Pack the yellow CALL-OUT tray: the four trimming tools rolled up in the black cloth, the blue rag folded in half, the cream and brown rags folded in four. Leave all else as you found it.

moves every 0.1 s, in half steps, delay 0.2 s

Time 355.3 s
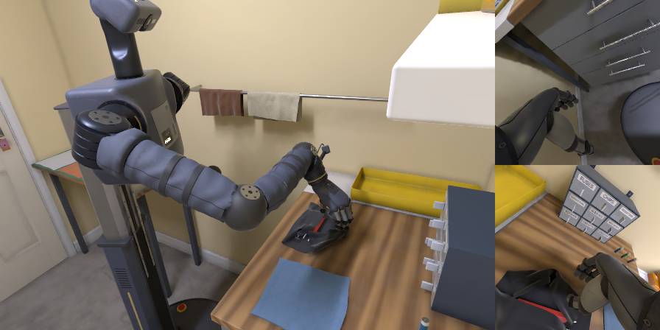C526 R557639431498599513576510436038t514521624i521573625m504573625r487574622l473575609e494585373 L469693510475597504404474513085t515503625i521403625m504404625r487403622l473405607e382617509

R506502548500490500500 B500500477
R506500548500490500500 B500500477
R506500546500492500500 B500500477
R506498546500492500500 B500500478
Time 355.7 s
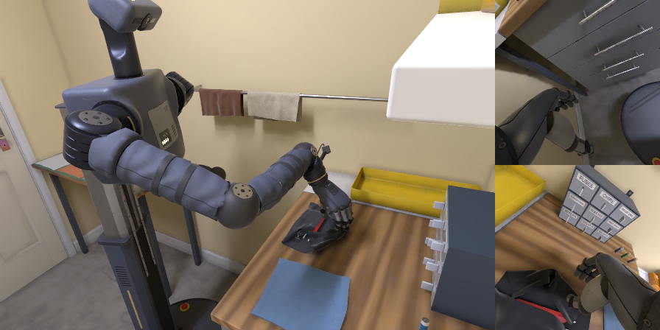C526 R557639431498599513576511436038t514521624i521573625m504573625r487574622l473575609e491585375 L473693506475597506406474521085t515503625i521403625m504404625r487403622l473405607e387616511

R506500546500492500500 L498500501 B500500479
R505500544500490500500 L497500503500498500500 B500500481
R505500542500490500500e510492529 B500500482
R504498540499492498500 L499500502 B500500484
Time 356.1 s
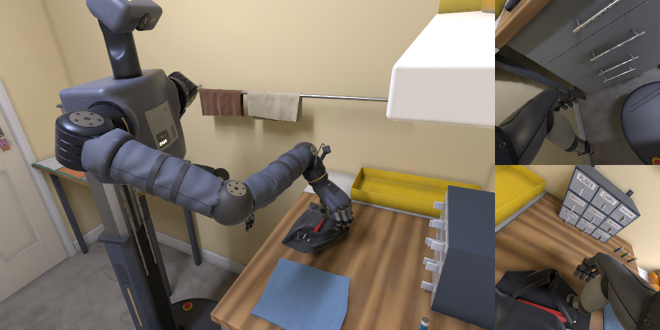C526 R557639431497599513576511436038t514521624i521573625m504573625r487574622l473575609e487585378 L476693501475597507407474527085t515503625i521403625m504404625r487403622l473405607e391616513

R505498536499494498500 L499500502500498500500 B500500485
R504500532500494500500 L497500503 B500500487
R504500530500494500500 L497500503 B500500489
R503500528500496500500 L497500505500498500500 B500500491
